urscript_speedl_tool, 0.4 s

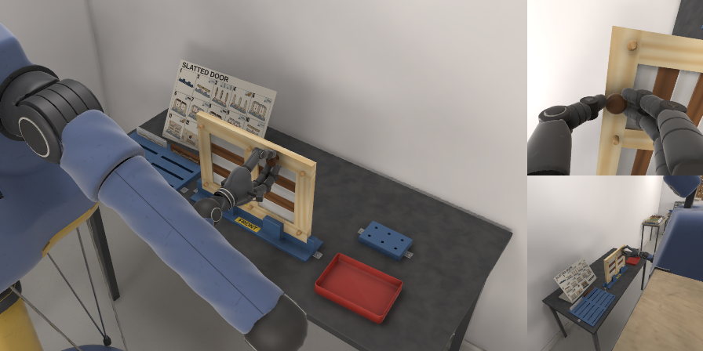R 23 1028 1292, 61 1 79, 5 100 -5, 24, tips 0 -24 176, 15 19 177, -15 24 178. Base. Camera 1331, 0 64 77, 100 0 0

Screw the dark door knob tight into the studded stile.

speedl(in_tool([0.000, 0.005, 0.000, 0.01, 0.00, 1.78]), a=5)
rq_move(240)
set_thumb([0.000, 0.003, 0.000])
set_index([0.000, -0.003, 0.000])
set_middle([0.000, -0.003, 0.000])
set_base([0.000, 0.000, 0.000])
